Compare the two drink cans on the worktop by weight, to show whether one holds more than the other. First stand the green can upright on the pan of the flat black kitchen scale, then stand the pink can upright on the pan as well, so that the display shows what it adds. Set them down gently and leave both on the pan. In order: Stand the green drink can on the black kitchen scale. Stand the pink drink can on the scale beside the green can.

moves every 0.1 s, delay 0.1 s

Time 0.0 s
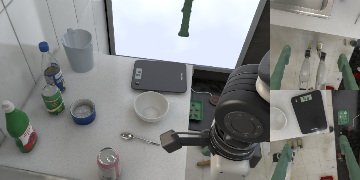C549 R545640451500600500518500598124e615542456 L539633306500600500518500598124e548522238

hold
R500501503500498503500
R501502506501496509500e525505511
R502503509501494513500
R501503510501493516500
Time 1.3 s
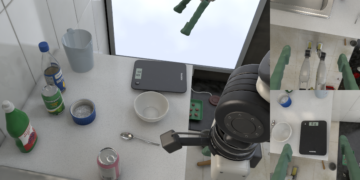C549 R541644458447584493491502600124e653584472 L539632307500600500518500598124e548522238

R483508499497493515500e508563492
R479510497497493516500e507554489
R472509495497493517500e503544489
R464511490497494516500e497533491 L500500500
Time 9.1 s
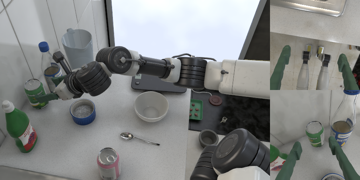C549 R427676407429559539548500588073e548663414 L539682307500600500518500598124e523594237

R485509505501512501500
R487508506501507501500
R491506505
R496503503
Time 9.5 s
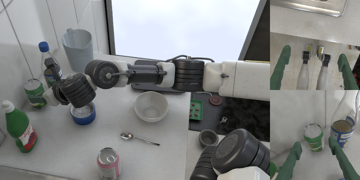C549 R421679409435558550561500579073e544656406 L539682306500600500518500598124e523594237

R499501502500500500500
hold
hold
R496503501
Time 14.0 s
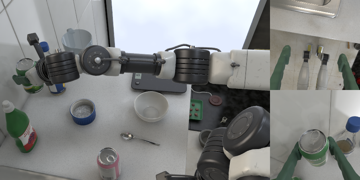C549 R414658411435557550561501579064e542636395 L539667306499600500518500598124e525581237

R500480499e502481494 L500482500e503482499
R501479499e502481494 L501482499e503482499
R501481500e502481494 L501481499e503482499
R500482500e502481493 L500481500e503482499
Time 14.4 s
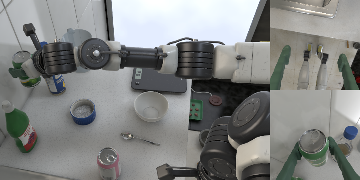C549 R414650411435557550561500579064e543628393 L539659306499600500518500598124e526573237

R500482500e502481493 L500482501e503482500
R500481500e502481492 L500483500e503482500
R501482500e502480491 L500483500e502482499
R501487499e502480490 L500486500e501484500
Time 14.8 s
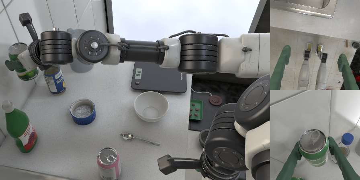C549 R414642411435557550561500579064e544620390 L539651307499600500518500598124e528565236

Re501488491 L500492500500500499500e500490500
R500500500
L500501499
R500498500
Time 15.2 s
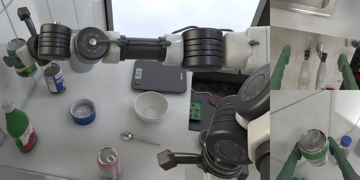C549 R414639411435557550561500579064e545615386 L539648307500600500518500598124e528561236

hold
hold
R502502497500498499500
R503509495500496499500
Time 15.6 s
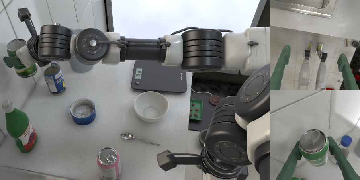C549 R414639411435557550561500579064e545615387 L539648306500600500518500598124e528561236

R506519492500493500500
R509525489500489501500
R515530487500486500500
R519532487500484500500
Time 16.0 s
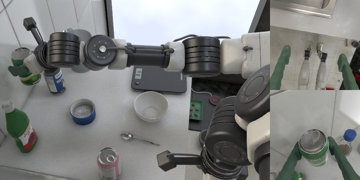C549 R417647407430557543552500585064e548629394 L539648306500600500518500598124e528561236

R523531490500483500500
R528527494500482500500
R535521500500481500500
R541516507499481500500
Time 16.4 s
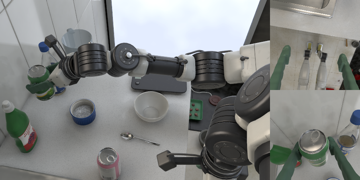C549 R426660403422558524530500596064e560651404 L539648306500600500518500598124e528561236

R543509513499483500500
R542504516500485500500
R540501517500487500500e515519493
R538501518500488500500
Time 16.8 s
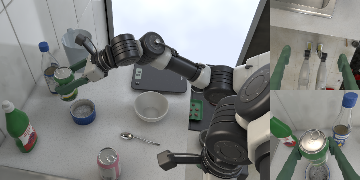C549 R444665407418557504505500600064e573669405 L539648307500600500518500598124e528561236

R537500518500489499500
R534500517500491499500e499498504
R530501515500492499500e504496521
R527501514500493499500e515495542
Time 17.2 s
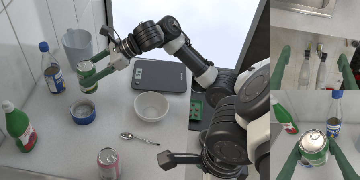C549 R460666415418557491489500599064e576672404 L539648306500600500518500598124e528561236

R528501514499493499500e528492559
R533502516499491499500e537491564
R538503517499490500500e541490557
R541505519499489500500e545490551
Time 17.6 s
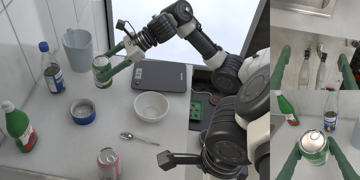C549 R473666421420557483479499598064e587670425 L539648306500600500518500598124e528561236

R545506521500489500500e552487550
R549509522500488499500e558484548
R550511521499488499500e561479544
R549513521499488500500e563475539
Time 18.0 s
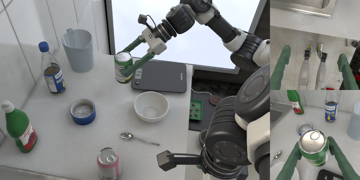C549 R492670430424558471464499593064e609665446 L539648306500600500518500598124e528561236

R549515520499488500500e562470534
R545515518500489500500e554468528
R538514515500490500500e542471520
R528512510500493500500e527481511
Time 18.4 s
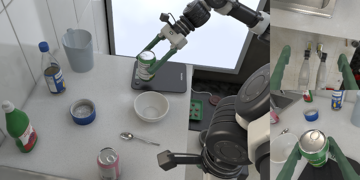C549 R513676438430557458448500586064e635654460 L539648306500600500518500598124e528561236

R518508507500496500500
R510504503500497500500
hold
hold
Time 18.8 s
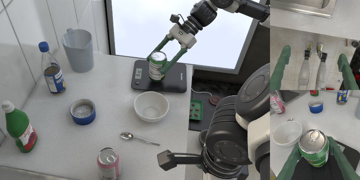C549 R521680441433557452442500581064e643649463 L539648306500600500518500598124e528561236

hold
R500504501
R499508501
R499509500
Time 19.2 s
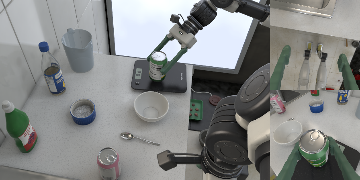C549 R521681441434557452441500581064e643649463 L539648306500600500518500598124e528561236

R500507500
R500506500
R500504500
hold
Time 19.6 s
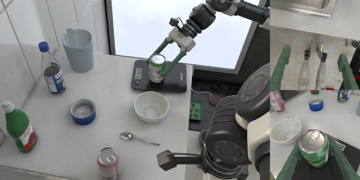C549 R521684441433557452441500581064e643650462 L539648306500600500518500598124e528561236

hold
R500500501500500500500
hold
hold
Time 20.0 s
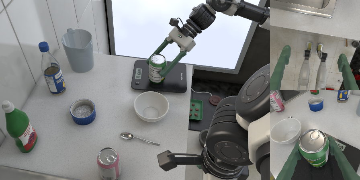C549 R521684441433557452441500581064e643650462 L539648306500600500518500598124e528561236

R500500500
R500499500
hold
hold
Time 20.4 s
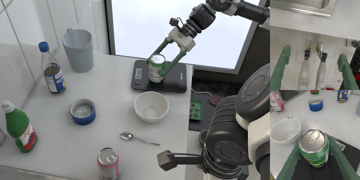C549 R521684442433557452441500581064e643650462 L539648306500600500518500598124e528561236

hold
R500499500500500500530
R500500500
hold
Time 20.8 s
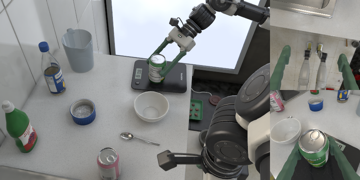C549 R521684442433557452441500581064e643650462 L539648306500600500518500598124e528561236

hold
hold
hold
hold
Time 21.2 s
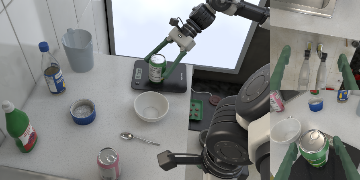C549 R521684442433557452441500581094e643650462 L539648306500600500518500598124e528561236

R503499501
R507497504500500499500
R514489509
R521479515
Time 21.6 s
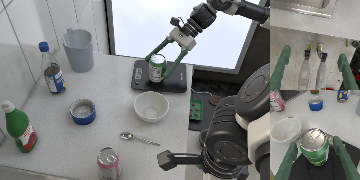C549 R522684442434557452441500581094e644649463 L539648306500600500518500598124e528561236

R523471512501500500500
R520468502501500499500e515480507
R509469486502499498500 L500500500
R497473469502499497500
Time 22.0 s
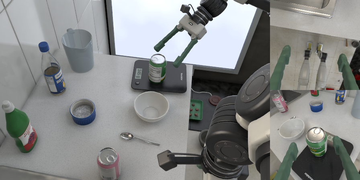C549 R531673446434558453442500581094e652643465 L539648306500600500518500598124e528561236

R489481461502499497500
R486488461502499497500
R485493463502499497500
R485496466501499497500e477489505
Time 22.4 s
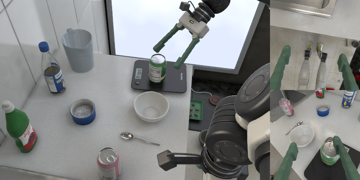C549 R528664432437563454441500581094e646637468 L539648306500600500518500598124e528561236

R486498468501499498500
R486499469502499498506
R484500465502499497500e456517490
R482502459503499496500e446519485
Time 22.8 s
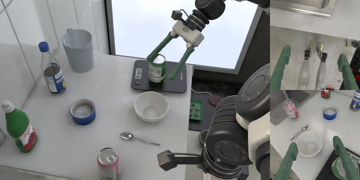C549 R522663417440566456440500580095e634635469 L539648306500600500518500598124e528561236

R479503455503499495500e441515482
R478503454503498495500e442504482
R478503453504498496500e447491485
R478503453504499496500e450481486
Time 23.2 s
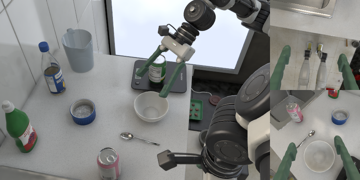C549 R513664399446572457439500579100e610641462 L539648306500600500518500598124e528561236

R478505452503499496500e451477483
R478506452503499496500e452475480
R478507452503499496500e454474477
R477507452503499496500e456472475 L500500500
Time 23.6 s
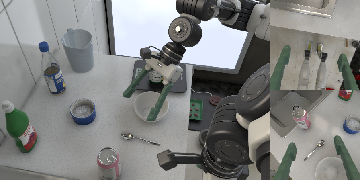C549 R503666378451578460437500578100e589632454 L539648306500600500518500598124e528561236

R478508454502499497500e460472473
R480511458502500498500e466474474
R483511467501500499500e475485477
R488510479e485496484
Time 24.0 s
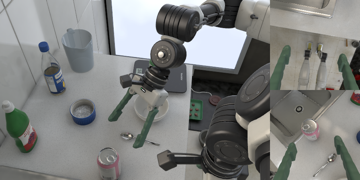C549 R494670358455582463437500577100e571620443 L539648306500600500518500598124e528561236

R493507489e493503491
R498504497500500500500
hold
hold
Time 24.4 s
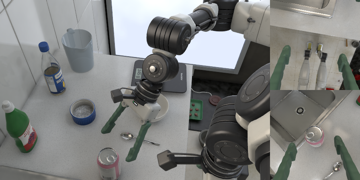C549 R490673352456582464436500577100e567619438 L539648306500600500518500598124e528561236

R500500500
R499501499
R498504498
R496509496
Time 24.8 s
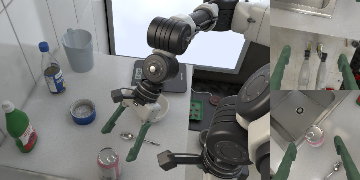C549 R490673352456582464436500577100e567619438 L539648306500600500518500598124e528561236

R493516494
R489521491
R487525489
R487525490
